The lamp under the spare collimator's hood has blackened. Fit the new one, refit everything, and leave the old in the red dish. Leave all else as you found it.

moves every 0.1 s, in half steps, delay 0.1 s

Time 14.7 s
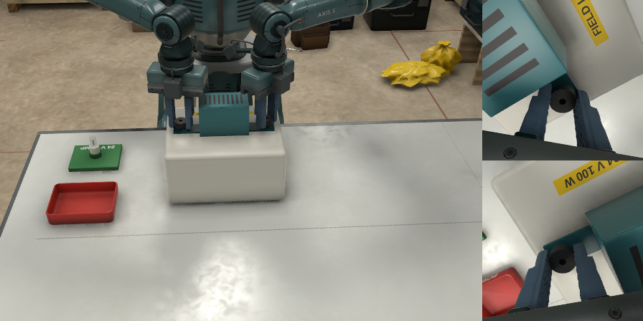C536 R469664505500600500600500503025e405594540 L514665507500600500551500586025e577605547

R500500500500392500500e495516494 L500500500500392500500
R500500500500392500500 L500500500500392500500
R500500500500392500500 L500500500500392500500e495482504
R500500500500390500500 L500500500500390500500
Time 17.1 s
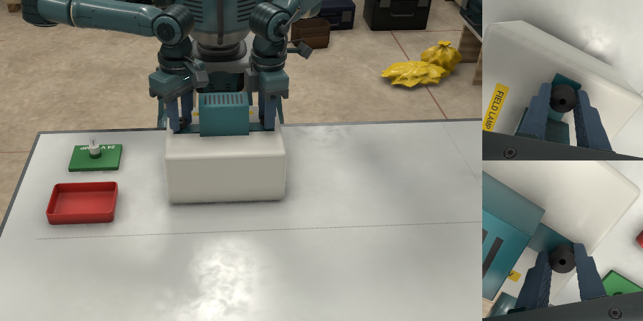C536 R469664505500600500426500433030e401610536 L514665507500600501516500401028e568584553

R500500500500608500500 L500500500500608500500
R502500499500608500500e502486504 L500500500500606500500e516524492
R500500500500610500500 L500500500500608500500
R500500500500608500500 L500500500499608498500e513520494
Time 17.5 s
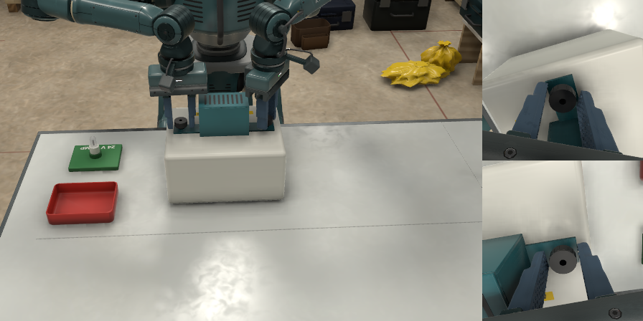C536 R469664505500600500400500509033e402607537 L514665507500600500439500421033e571590551

R500500500500608500500 L500502500499608498500
R500500500499608498500 L500500500500610500500e513522494
R500500500499608498500e501480506 L500500500500610500500
R500500500500610500500 L500500500500608500500
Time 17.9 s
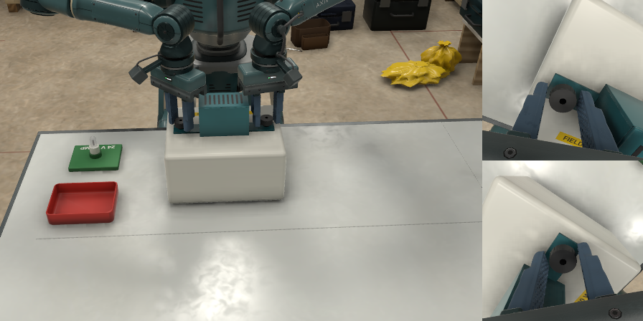C536 R469664505500600500439501579033e402604538 L514665507500600500400500492033e574595550

R500498500500608500500 L500500500500608500500e508518494
R500500500500610500500 L500500500500610500500
R500500500500608500500 L500500500499606498500
R500500500500606500500 L500502500499606498500e505518496
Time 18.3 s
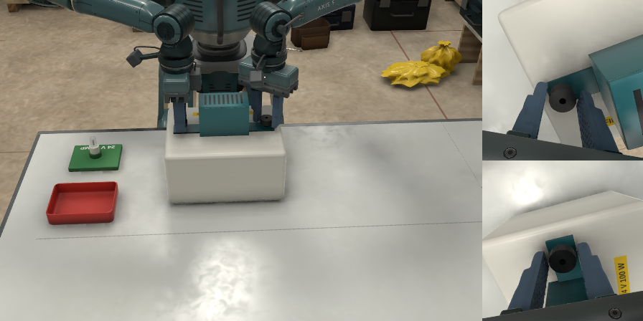C536 R469664505500600500517500599033e403601538 L514665507500600500426500567033e576600548

R500500500500608500500 L500500500500608500500
R500500500500608500500e508478507 L498500501500608500500e505512497
R500500500500608500500 L500500500499608498500
R500500500499608498500 L500500500499610498500
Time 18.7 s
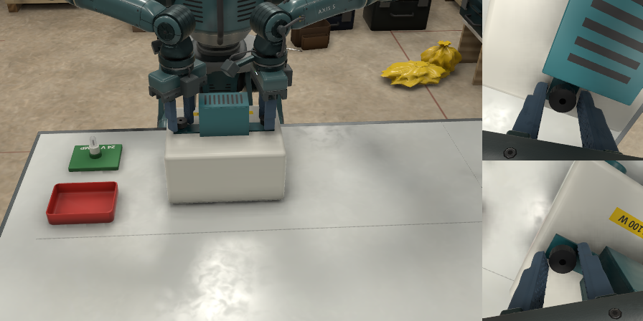C536 R469664505500600500584500555033e404597539 L514665507500600500499500600033e577603548

R500500500500608500500 L500500500500608500500e503514496
R500500500500608500500 L500500500500606500500
R500500500500610500500e511474510 L500500500500610500500
R500500500500608500500 L500502500500610500500e504512498
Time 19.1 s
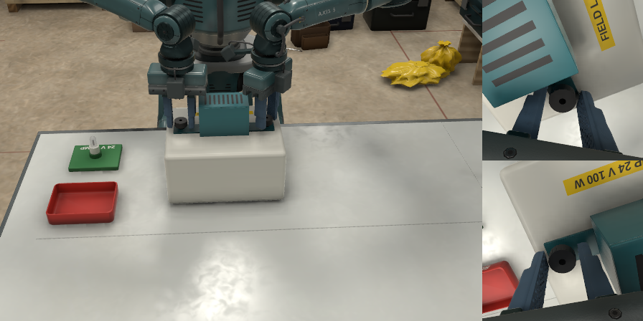C536 R469664505500600500597500475033e406592541 L514665507500600500573500568033e578607547

R500498500500606500500 L500500500500606500500
R500500500500608500500 L500500500499608498500
R500500500500608500500 L500500500499608498500e501512497
R500500500500610500500 L500500500498610501500
